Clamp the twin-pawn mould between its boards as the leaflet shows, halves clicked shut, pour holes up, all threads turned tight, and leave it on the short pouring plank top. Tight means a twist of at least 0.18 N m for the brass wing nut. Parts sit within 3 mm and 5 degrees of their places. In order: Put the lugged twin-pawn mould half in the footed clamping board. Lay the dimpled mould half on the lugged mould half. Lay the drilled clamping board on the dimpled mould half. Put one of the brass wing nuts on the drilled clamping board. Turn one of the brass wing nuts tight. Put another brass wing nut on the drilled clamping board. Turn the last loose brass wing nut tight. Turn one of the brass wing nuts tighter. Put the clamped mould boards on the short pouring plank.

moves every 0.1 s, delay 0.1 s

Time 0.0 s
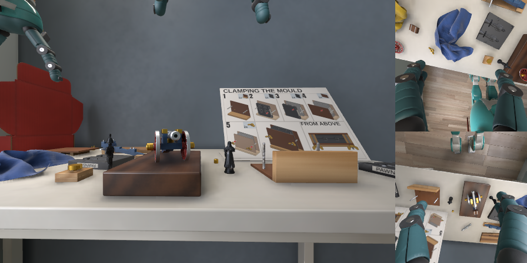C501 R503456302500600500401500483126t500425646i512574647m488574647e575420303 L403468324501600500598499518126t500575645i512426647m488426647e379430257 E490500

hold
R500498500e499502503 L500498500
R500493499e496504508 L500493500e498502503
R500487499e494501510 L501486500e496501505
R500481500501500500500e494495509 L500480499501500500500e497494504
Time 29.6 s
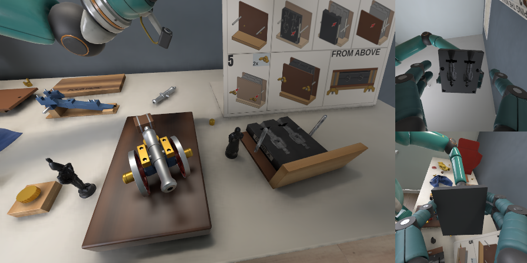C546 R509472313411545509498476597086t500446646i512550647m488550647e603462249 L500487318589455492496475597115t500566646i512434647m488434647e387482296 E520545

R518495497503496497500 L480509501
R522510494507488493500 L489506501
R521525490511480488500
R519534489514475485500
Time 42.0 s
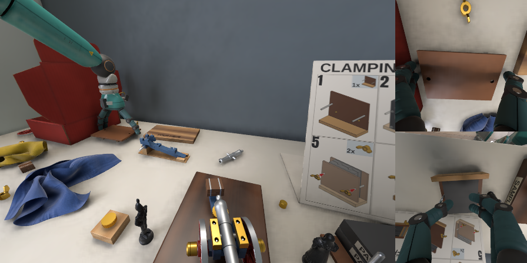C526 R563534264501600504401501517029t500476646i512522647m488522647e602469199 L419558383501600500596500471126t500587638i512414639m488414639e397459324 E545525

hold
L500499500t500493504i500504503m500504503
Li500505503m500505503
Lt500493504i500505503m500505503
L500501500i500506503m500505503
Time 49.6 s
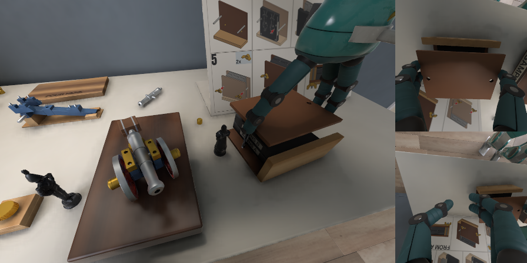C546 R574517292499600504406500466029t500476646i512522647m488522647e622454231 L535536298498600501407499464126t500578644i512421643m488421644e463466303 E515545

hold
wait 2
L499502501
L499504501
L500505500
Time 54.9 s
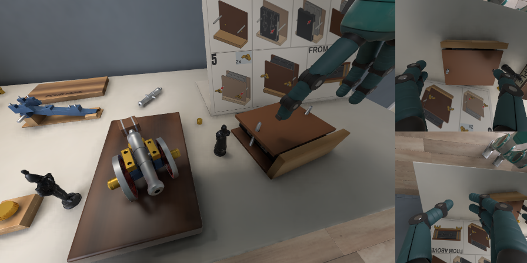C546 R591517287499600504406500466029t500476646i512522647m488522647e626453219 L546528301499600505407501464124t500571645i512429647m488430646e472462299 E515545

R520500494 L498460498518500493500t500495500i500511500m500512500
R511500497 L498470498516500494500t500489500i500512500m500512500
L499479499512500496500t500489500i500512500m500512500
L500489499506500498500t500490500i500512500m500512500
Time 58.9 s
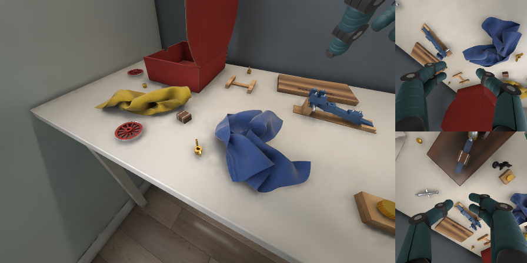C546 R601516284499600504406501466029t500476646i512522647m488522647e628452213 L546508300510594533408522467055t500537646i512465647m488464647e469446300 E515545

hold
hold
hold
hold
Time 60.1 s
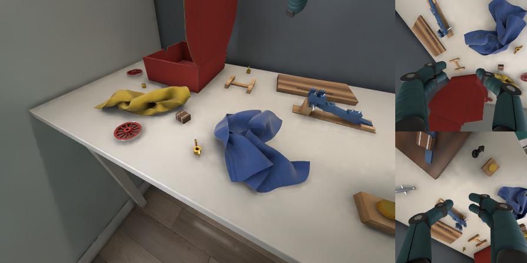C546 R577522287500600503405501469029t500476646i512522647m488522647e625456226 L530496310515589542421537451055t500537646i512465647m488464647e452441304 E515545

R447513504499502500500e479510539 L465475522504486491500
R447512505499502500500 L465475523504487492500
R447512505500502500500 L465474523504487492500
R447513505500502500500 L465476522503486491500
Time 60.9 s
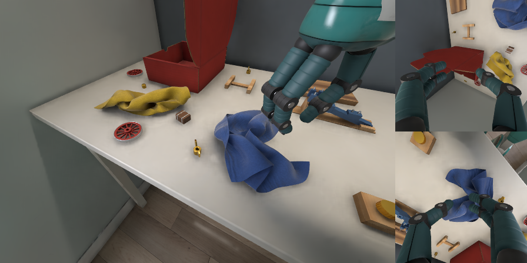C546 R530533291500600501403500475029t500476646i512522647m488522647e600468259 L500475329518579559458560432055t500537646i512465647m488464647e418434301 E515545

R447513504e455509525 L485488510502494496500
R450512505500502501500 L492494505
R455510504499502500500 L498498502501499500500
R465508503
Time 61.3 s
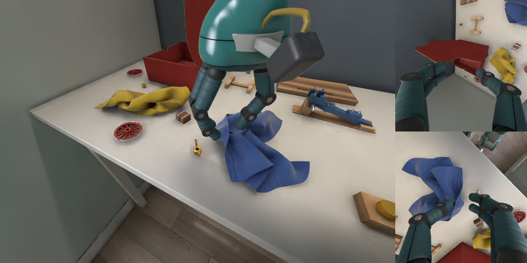C546 R508539293500600500402500478029t500476646i512522647m488522647e581473270 L495471333517577562466563431055t500537646i512465647m488464647e411433299 E515545

R475506502
R487503501
hold
hold
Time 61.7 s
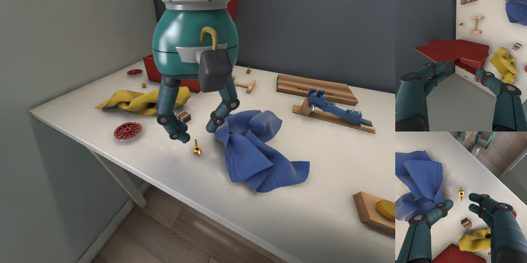C546 R498541294500600500402500478029t500476646i512522647m488522647e569475274 L495471333517577562466564431055t500537646i512465647m488464647e411433299 E515545

hold
R500500500500501500500
hold
hold
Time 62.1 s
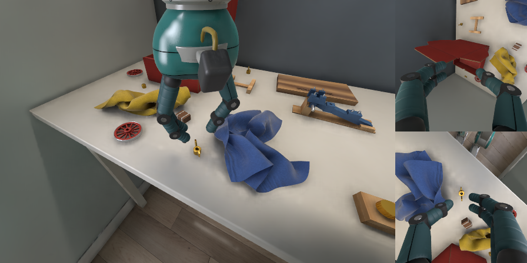C546 R498541294500600500402500479029t500476646i512522647m488522647e569475274 L495471333517577562466564431055t500537646i512465647m488464647e411433299 E515545

hold
R501507500
R501515500
R501519500
R501518501501501501500
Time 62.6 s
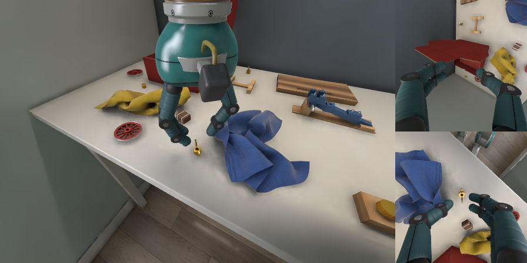C546 R499544294500600500402500479029t500476646i512522647m488522647e569477273 L495471333517577562466564431055t500537646i512465647m488464647e411433299 E515545

R500516500
R500512500
R500506500
R500502500
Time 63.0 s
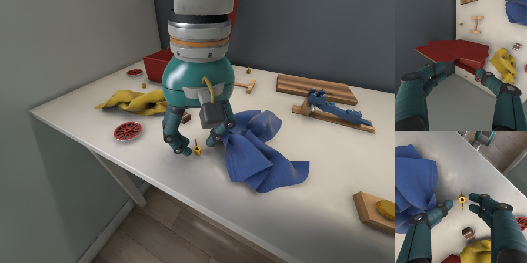C546 R499551294500600500402500480029t500476646i512522647m488522647e569481273 L495471333517577562466564431055t500537646i512465647m488464647e411433299 E515545

hold
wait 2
R500501500
R500503499
R500505499499500499500
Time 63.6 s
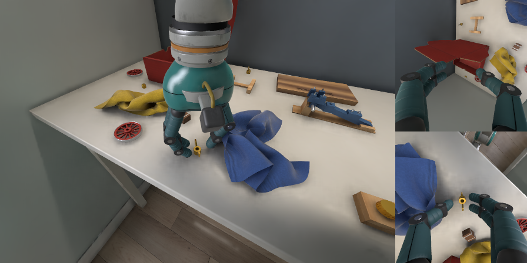C546 R499552294499600500402500480029t500476646i512522647m488522647e569481272 L495471333517577562466564431055t500537646i512465647m488464647e411433299 E515545

R500505500
R500505500
R500504500
R500500500
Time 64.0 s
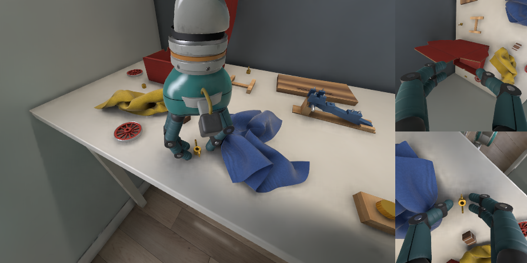C546 R499553294500600500402500480029t500476646i512522647m488522646e569482272 L495471333517577562466564431055t500537646i512465647m488464647e411433299 E515545

Rm500501500
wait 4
R501502500t500504500i500496500m500496500
R501504500t500505500i500495500
Rt500505500m500496500
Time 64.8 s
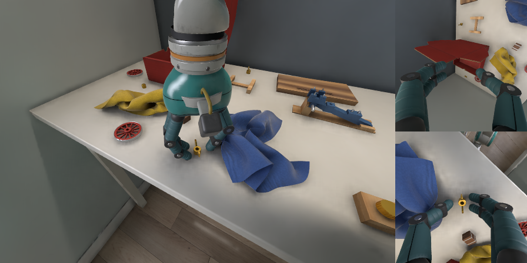C546 R499553294500600500402500480028t500477646i512522647m488522646e569482272 L495471333517577562466564431055t500537646i512465647m488464647e411433299 E515545

Rt500505500i500495500m500495500
Rt500505500i500495500
Rt500506500i500495500m500496500
Ri500495500m500495500
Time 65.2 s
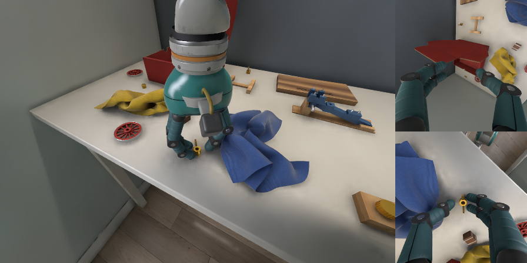C546 R499553294501600500402501480020t500480646i512517647m488517646e569482272 L495471333517577562466564431055t500537646i512465647m488464647e411433299 E515545

R498504499500499501500t500506499i500495500
Rt500507499i500495500m500495500
Ri500495500m500495500
Rt500505500i500495500m500495500
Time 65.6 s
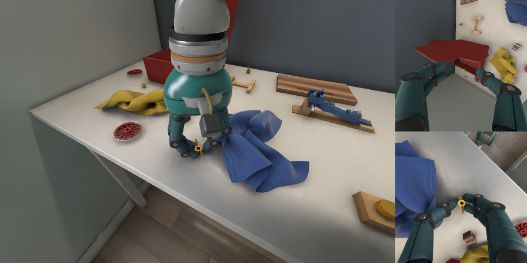C546 R499553294501600500402501480010t500484646i512511647m488512646e568482272 L495471333517577562466564431055t500537646i512465647m488464647e411433299 E515545

Rt500499500i500500499m500495500
Rt500506497i500496498m500497498
Rt500511495i500492496m500493496
Rt500516493i500489495m500491495
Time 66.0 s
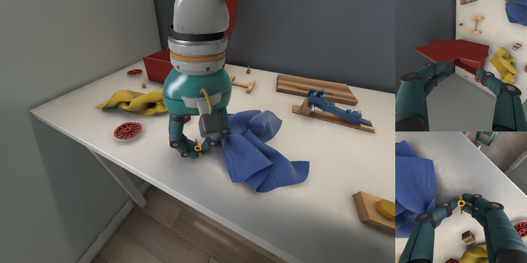C546 R499553294500600500402500479007t500485646i512510646m488509647e569482272 L495471333517577562466564431055t500537646i512465647m488464647e411433299 E515545

hold
R500501499i500490496
R500491499m500491496
R500477500
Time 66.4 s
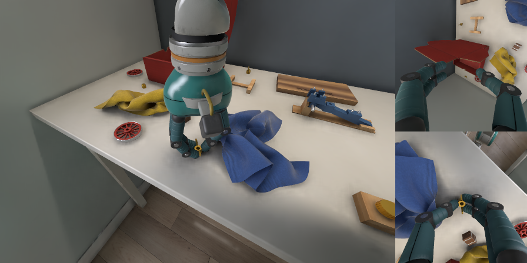C546 R499553294500600500402500479004t500487644i512509646m488509646e569482272 L495471333517577562466564431055t500537646i512465647m488464647e411433299 E515545

R500462501
R500454500
R500450500
R499448499
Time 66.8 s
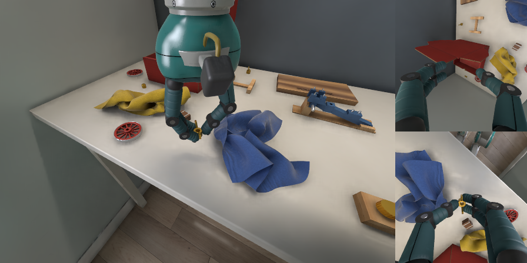C546 R499539294500600500402500480004t500488644i512509646m488509646e570475273 L495470333517576562466564431055t500537646i512465647m488464647e411433299 E515545

R500448500
R500449500
R500452500e498470500
R500463500
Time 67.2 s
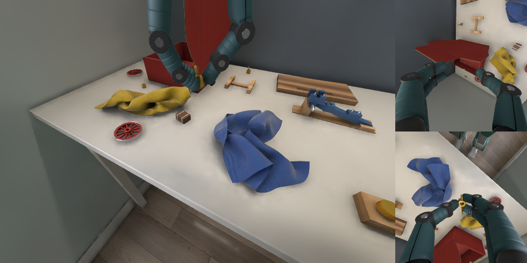C546 R499516294500600500402500480004t500488644i512509646m488509646e570462274 L495471333517577562466564431055t500537646i512465647m488464647e411433299 E515545

R500482500
hold
hold
hold
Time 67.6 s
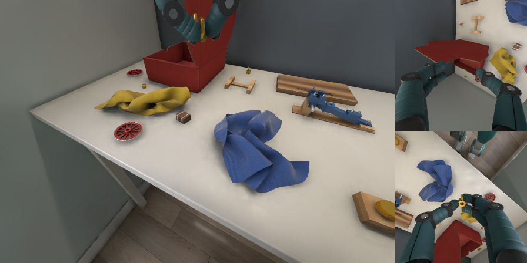C546 R499506294500600500402500480004t500488644i512509646m488509646e570456274 L495471333517577562466564431055t500537646i512465647m488464647e411433299 E515545

hold
B501498495
B504494485
B507489474
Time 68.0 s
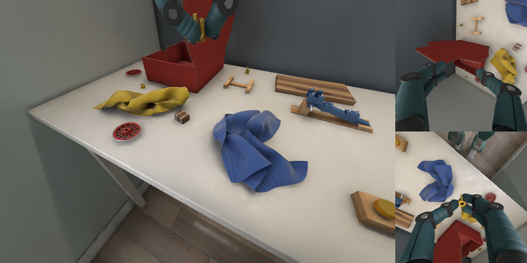C546 R499506294500600500402500480004t500488644i512509646m488509646e570456275 L495471333517576562466564431055t500537646i512465647m488464647e411433299 E515545

B509484465
B511479456
B513476447
B515473439
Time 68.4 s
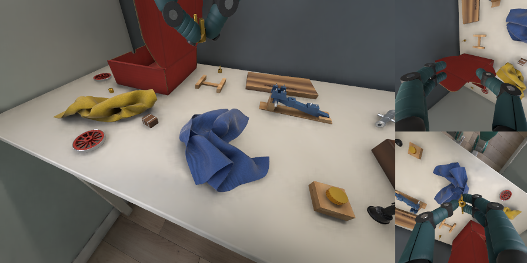C546 R499507294500600500402500480004t500488644i512509646m488509646e567456275 L495471333517577562466564431055t500537646i512465647m488464647e408433297 E515545

B516470433
B517468428
B518466424
B518464422
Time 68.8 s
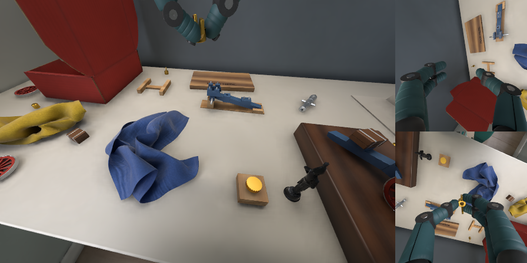C546 R499507294500600500402500480004t500488644i512509646m488509646e566456276 L495471333517577562466564431055t500537646i512465647m488464647e407433296 E515545

B518464421
B518464421
Rt500512495i500489495m500490496 B518465422
B518467426
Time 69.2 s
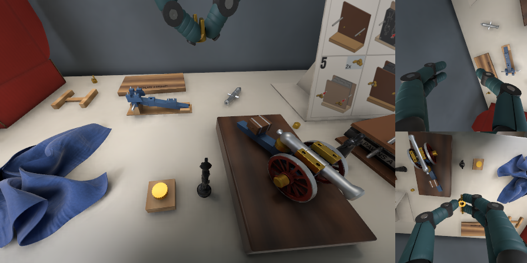C546 R499507294500600500402500480004t500488644i512509646m488509646e566456276 L495471333517577562466563431055t500537646i512465647m488464647e406433296 E515545

B517469431
B515471436
B513475443
B512479451
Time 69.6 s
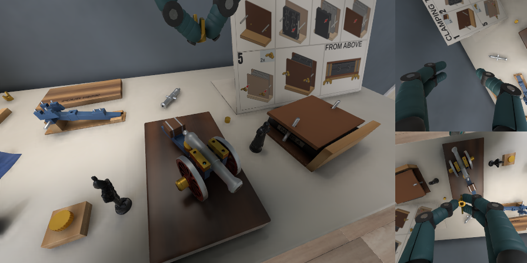C546 R499507294500600500402500480004t500487645i512509646m488509646e567456275 L495471333517577562466563431055t500537646i512465647m488464647e407433297 E515545

B510483460
B507487470
B505491480
B503495491
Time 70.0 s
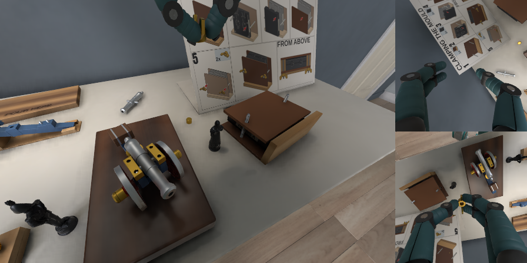C546 R499507294500600500402500480004t500487645i512509646m488509646e569456274 L495471333517577562466563431055t500537646i512465647m488464647e410433298 E515545

hold
hold
hold
hold
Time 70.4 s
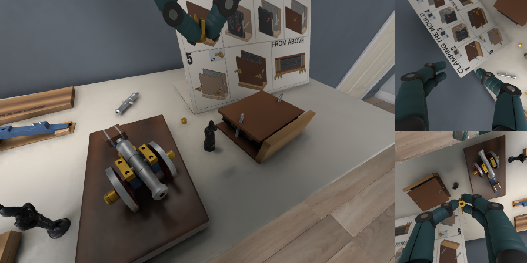C546 R499507294500600500402500480004t500487645i512509646m488509646e570456274 L495471333517577562466564431055t500537646i512465647m488464647e411433299 E515545

hold
R508504504500492500500 L491495503
R516509509500484500500 L480489506
R525514515500475500500 L469484509
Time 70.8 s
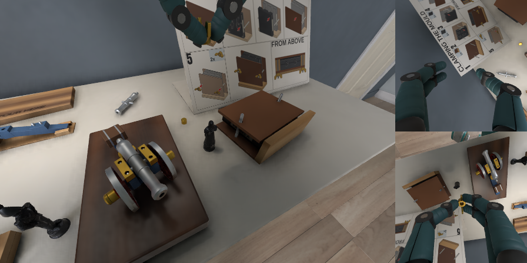C546 R501508295500600500404500472004t500487645i512509646m488509646e571457274 L492469334517577562466564431055t500537646i512465647m488464647e410433299 E515545

R531516519500469500500 L462480511
R530516518500470500500 L461479512
R526515515500472500500 L464481511
R526515515500473500500 L470485509
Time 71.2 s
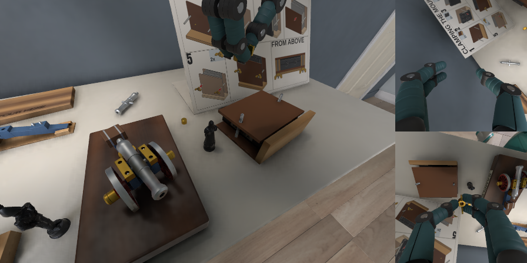C546 R514514302500600500424500435004t500487645i512509646m488509646e579462271 L476461339517577562466564431055t500537646i512465647m488464647e396432292 E515545

R527514516500473500500 L479489507
R526514515500473500500 L490494504
R526513515501474500500 L497498501
R526514516501473500500e513503493
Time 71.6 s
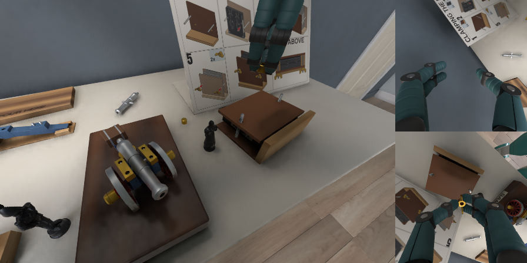C546 R525521309500600500456500410004t500487645i512509646m488509646e586465268 L469457341517577562466564431055t500537646i512465647m488464647e389432287 E515545

R528515517500471500500e512503493
R529516517500469500500e510505494
R529516517500470500500e509506494
R524513514500475500500
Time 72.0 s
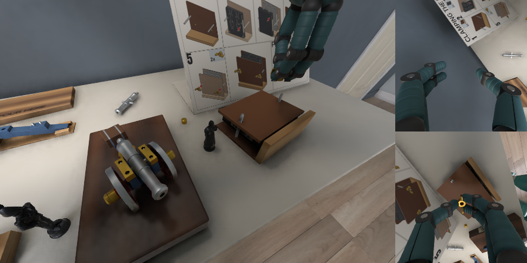C546 R538527316500600500498500400004t500487645i512509646m488509646e591467265 L469457341517577562466564431055t500537646i512465647m488464647e389432287 E515545

R517509510500482500500
R508504505501491500500
R502501502501497500500
R500500500
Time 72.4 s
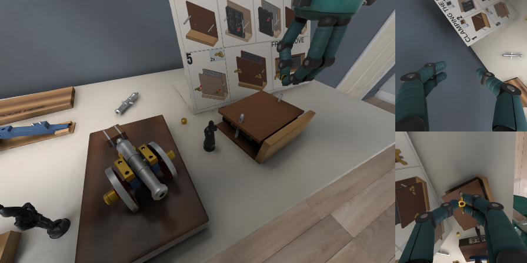C546 R544531320500600500520500402004t500487645i512509646m488509646e593469264 L469457341517577562466564431055t500537646i512465647m488464647e389432287 E515545

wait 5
R499500500
hold
hold
hold
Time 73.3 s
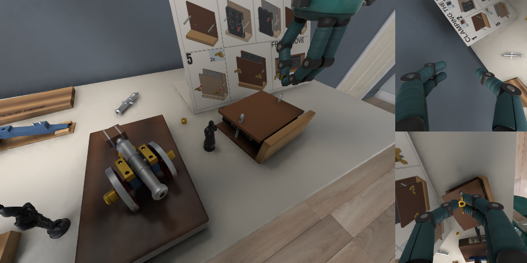C546 R544531320500600501520500402004t500487645i512509646m488509646e593469264 L469457341517577562466564431055t500537646i512465647m488464647e389432287 E515545

R501506501499500500500
R501512501
R501513500
R502509500
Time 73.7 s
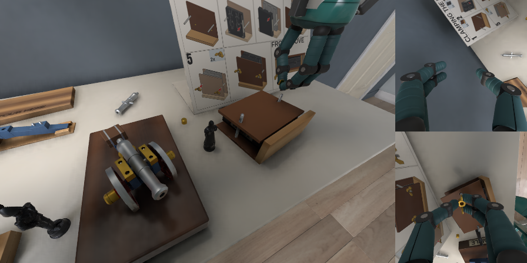C546 R544534320500600500520499402004t500487645i512509646m488509646e592471264 L469457341517577562466564431055t500537646i512465647m488464647e389432287 E515545

R501505500
R500502500500500501500 L500500500
hold
hold
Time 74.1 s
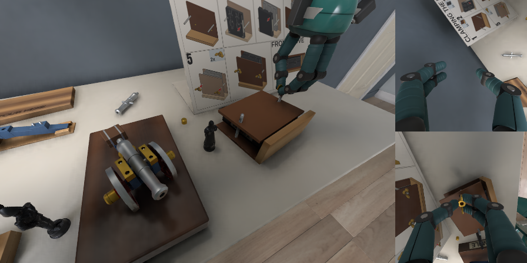C546 R544536320500600500520500402004t500487645i512509646m488509646e593472264 L469457341517577562466564431055t500537646i512465647m488464647e389432287 E515545

hold
R500501501
R500504501501500499500
R500506501
R500506500
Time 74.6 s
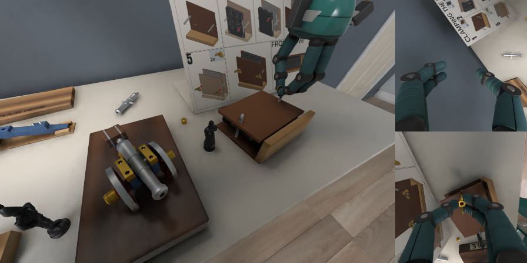C546 R544537320500600500520500402004t500487645i512509646m488509646e592472264 L469457341517577562466564431055t500537646i512465647m488464647e389432287 E515545

R500506500
R500507500
R500505500
R500505500
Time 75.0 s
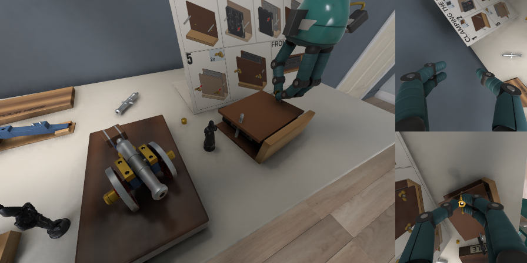C546 R544540320500600500520500402004t500487645i512508646m488509646e592474264 L469457341517577562466563431055t500537646i512465647m488464647e389432287 E515545

hold
hold
hold
R500500500500525500500t500513495m500489495
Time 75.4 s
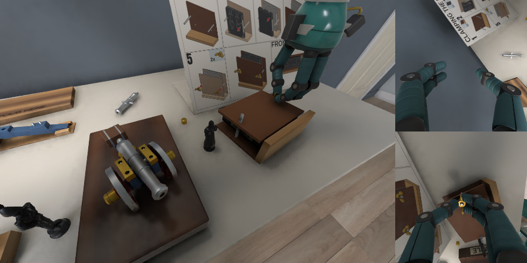C546 R544541320500600500520500402004t500487645i512508646m488509646e592475264 L469457341517577562466564431055t500537646i512465647m488464647e389432287 E515545

R500500500500549500500
R500501500499558500500e499501500
R500501500499559500500t500509496i500493497m500492496
R500500500500560500500m500492497
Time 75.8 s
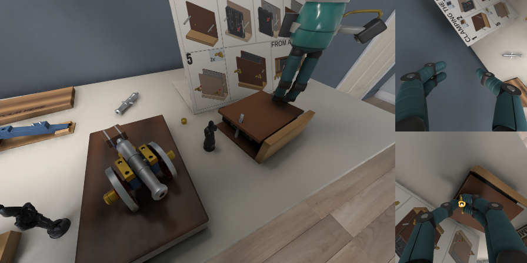C546 R544541320500600500454500411004t500487645i512508646m488509646e592475264 L469457341517577562466564431055t500537646i512465647m488464647e389432287 E515545

R500500500500560500500
R500501500499559500500t500511495i500492497m500491496
R500501500499559499500t500510496i500493497
R500500500499560499500t500511495i500492497e500503500
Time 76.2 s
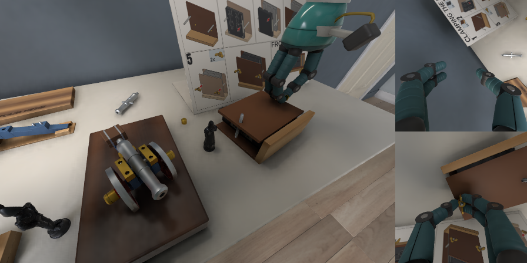C546 R545541320500600499402500480005t500487645i512508646m488509646e592478263 L469457341517577562466564431055t500537646i512465647m488464647e389432287 E515545

R499500500500560500500t500513495i500491497m500489496
R499500500500559500500t500510496i500493498m500492497
R499500500500559500500m500491497
R499501500499560500500t500512495i500492497m500490496
